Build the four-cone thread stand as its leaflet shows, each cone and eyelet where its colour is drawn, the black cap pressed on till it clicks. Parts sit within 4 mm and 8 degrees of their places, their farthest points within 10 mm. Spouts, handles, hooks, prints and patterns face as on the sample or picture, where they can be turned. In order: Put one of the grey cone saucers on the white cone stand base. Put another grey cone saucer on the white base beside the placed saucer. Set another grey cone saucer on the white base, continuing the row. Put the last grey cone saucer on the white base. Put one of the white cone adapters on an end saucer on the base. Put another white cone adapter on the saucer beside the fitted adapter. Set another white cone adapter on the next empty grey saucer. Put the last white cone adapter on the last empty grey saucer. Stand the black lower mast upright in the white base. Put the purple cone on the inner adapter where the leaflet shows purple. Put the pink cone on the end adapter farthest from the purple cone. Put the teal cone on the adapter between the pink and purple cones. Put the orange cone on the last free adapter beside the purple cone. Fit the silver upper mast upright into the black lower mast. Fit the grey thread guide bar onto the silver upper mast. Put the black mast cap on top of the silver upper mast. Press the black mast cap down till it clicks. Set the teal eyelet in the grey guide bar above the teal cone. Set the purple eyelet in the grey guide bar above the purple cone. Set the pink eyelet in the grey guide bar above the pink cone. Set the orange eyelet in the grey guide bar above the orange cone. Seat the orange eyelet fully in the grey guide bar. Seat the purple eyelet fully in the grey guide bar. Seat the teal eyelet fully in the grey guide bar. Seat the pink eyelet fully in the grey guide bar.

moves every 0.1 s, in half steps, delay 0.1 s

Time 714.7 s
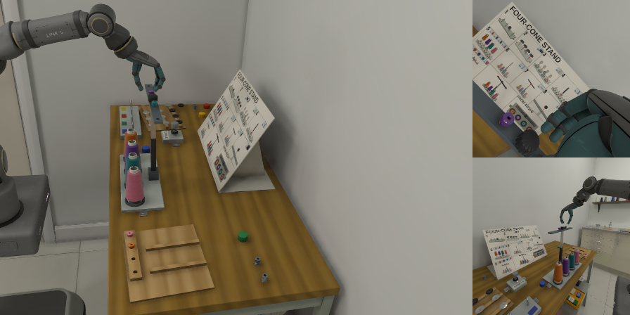C531 R446613526503600504597496526026t513520605i518559606m503559605e348595506

R499500354498542501500
R499500354498542501500
R499500354498542501500
R500502356498544501500
R501506358498544501500
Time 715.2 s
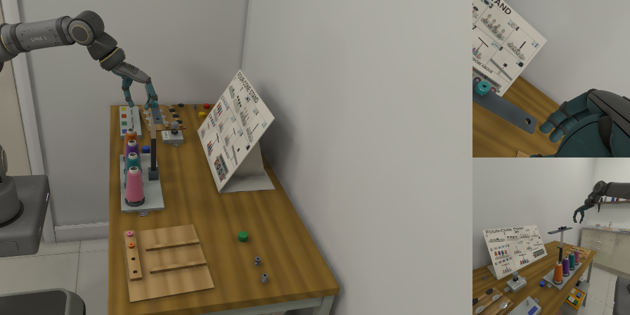C531 R445613496503600503600497496026t513520605i518559606m503559605e346596507

R501518362498546501500
R500534372498546501500
R501556390498548501500e518504508
R501576410498548501500
R500594434498548501500
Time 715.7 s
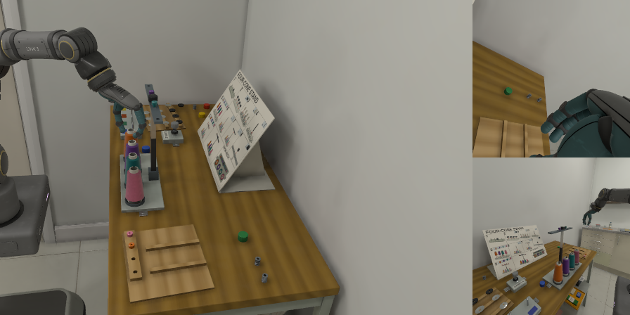C531 R445620469503600501593497463026t513520605i518559606m503559605e350596507

R500606454498544501500
R502614474498542501500
R502616487498538501500
R502618495498536501500
R501618497499534503500
